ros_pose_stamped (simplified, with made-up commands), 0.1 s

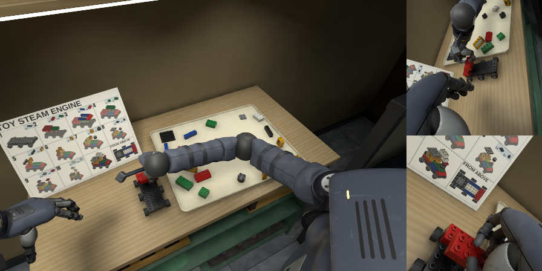R 624 -196 81, 5 -5 -100, 80 -59 7, 8, tips 18 31 107, 18 62 108, 6 45 64, -10 42 57, -22 41 52. L 614 132 254, 0 0 -100, 8 100 0, 96, tips 15 12 123, 21 -106 124, 4 -106 125, -13 -107 122, -28 -104 102. Base. Camera 216 192 818, 32 -63 -71, -89 -46 2
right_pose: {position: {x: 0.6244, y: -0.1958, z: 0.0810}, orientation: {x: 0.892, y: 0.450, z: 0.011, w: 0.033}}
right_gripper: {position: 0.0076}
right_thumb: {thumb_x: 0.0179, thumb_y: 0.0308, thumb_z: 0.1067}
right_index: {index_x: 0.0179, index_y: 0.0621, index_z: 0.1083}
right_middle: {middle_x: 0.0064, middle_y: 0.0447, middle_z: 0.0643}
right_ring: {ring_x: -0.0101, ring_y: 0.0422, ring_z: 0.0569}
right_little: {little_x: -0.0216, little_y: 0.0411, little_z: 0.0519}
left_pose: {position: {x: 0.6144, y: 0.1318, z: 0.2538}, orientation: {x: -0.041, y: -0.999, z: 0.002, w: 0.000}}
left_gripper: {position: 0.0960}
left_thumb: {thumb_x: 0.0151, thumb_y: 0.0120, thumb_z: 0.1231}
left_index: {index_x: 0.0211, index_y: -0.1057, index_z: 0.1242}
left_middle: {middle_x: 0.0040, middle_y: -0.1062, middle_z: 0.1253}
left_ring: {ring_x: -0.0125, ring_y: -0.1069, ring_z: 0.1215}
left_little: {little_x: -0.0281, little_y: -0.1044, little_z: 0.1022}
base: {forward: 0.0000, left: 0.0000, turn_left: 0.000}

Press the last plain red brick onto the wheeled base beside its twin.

right_pose: {position: {x: 0.6296, y: -0.1886, z: 0.0768}, orientation: {x: 0.888, y: 0.458, z: 0.016, w: 0.033}}
right_gripper: {position: 0.0000}
right_thumb: {thumb_x: 0.0179, thumb_y: 0.0368, thumb_z: 0.1037}
right_index: {index_x: 0.0189, index_y: 0.0561, index_z: 0.1053}
right_middle: {middle_x: 0.0064, middle_y: 0.0446, middle_z: 0.0629}
right_ring: {ring_x: -0.0102, ring_y: 0.0426, ring_z: 0.0562}
right_little: {little_x: -0.0212, little_y: 0.0414, little_z: 0.0515}
left_pose: {position: {x: 0.6141, y: 0.1311, z: 0.2540}, orientation: {x: -0.041, y: -0.999, z: 0.002, w: 0.001}}
base: {forward: 0.0001, left: 0.0000, turn_left: 0.000}
